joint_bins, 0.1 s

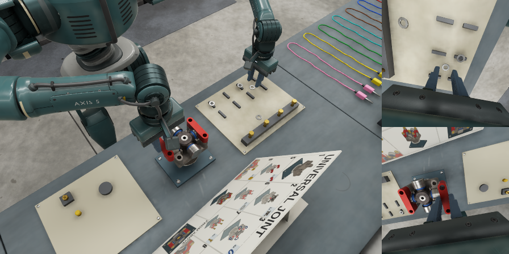R joints 105 23 -103 91 103 -83 66, 476 -67 169, 1 1 -100, 0 -100 -1, 18. L joints 59 75 -71 109 -102 82 -58, 398 383 40, 1 2 -100, -100 1 -1, 29. Torso joints 429. Base. Camera 761 -211 716, -43 35 -83, 62 78 1

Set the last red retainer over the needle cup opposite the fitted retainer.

127 125 128 126 127 129 130 24 126 128 127 127 127 125 127 68 128 128 128 128
